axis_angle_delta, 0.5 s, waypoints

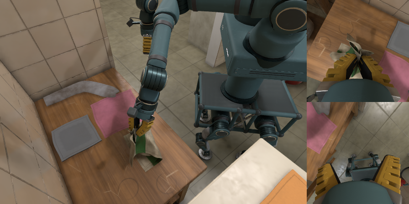R 518 20 757, 0 0 -100, 0 -100 0, 87. L 491 438 688, 25 44 -86, 87 -49 1, 2. Camera 367 764 1231, 12 -64 -76, -99 -16 -3

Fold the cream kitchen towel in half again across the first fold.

right position: 0.0 0.0 0.0
left position: -3.5 -2.3 2.2; rotation: 0.80 -0.48 -0.37 13.4; gripper: 0.2
